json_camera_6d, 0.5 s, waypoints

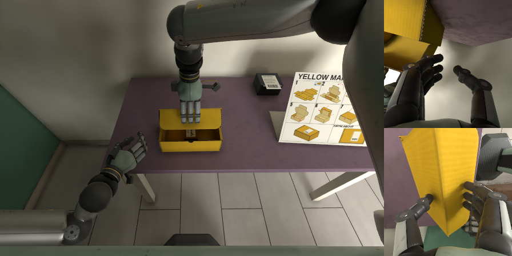R -6 -58 630, 1 64 77, 3 77 -64, 60, tips 0 -39 145, 23 38 146, 0 38 146, -23 38 146. L -207 44 639, 19 -59 79, -97 -1 23, 20, tips 0 20 145, 23 -18 147, 0 -18 146, -23 -19 147. Base. Head 0 52. Camera 657, 0 -61 -79
{"right": {"position": [-0.006, -0.058, 0.630], "rotation": [1.000, -0.028, 0.013, 0.030, 0.771, -0.637], "gripper": 0.060, "thumb": [0.000, -0.039, 0.145], "index": [0.023, 0.038, 0.146], "middle": [0.000, 0.038, 0.146], "ring": [-0.023, 0.038, 0.146]}, "left": {"position": [-0.207, 0.044, 0.639], "rotation": [0.128, 0.808, 0.575, -0.973, -0.010, 0.230], "gripper": 0.020, "thumb": [0.000, 0.020, 0.145], "index": [0.023, -0.018, 0.147], "middle": [0.000, -0.018, 0.146], "ring": [-0.023, -0.019, 0.147]}, "base": [0.000, 0.000, 0.000], "head": [0.000, 0.909]}

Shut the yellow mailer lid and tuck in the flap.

{"right": {"position": [-0.006, -0.056, 0.639], "rotation": [0.999, -0.036, 0.018, 0.039, 0.781, -0.624], "gripper": 0.068, "thumb": [0.000, -0.043, 0.145], "index": [0.023, 0.042, 0.147], "middle": [0.000, 0.043, 0.147], "ring": [-0.023, 0.043, 0.147]}, "left": {"position": [-0.207, 0.043, 0.638], "rotation": [0.128, 0.808, 0.575, -0.973, -0.010, 0.230], "gripper": 0.020, "thumb": [0.000, 0.020, 0.145], "index": [0.023, -0.018, 0.147], "middle": [0.000, -0.018, 0.146], "ring": [-0.023, -0.019, 0.147]}, "base": [0.000, 0.000, 0.000], "head": [0.001, 0.909]}
